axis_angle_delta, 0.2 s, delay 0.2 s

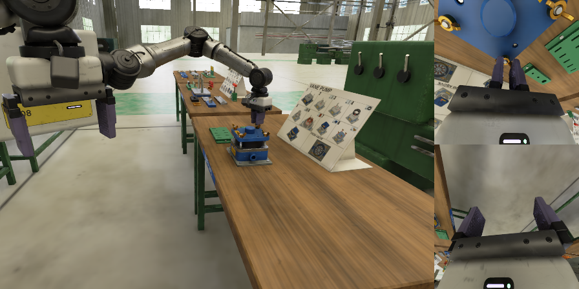R 519 -76 1131, 0 0 -100, 0 -100 0, 94. L 270 690 958, -1 1 -100, -100 7 1, 15. Camera 911 -175 1256, -66 66 -36, 70 72 2

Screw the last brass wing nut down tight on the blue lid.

right position: 0.0 -0.1 0.0; rotation: -0.72 -0.22 -0.66 0.1
left position: 0.2 -0.3 -0.6; rotation: -0.01 0.00 -1.00 47.1; gripper: 1.4
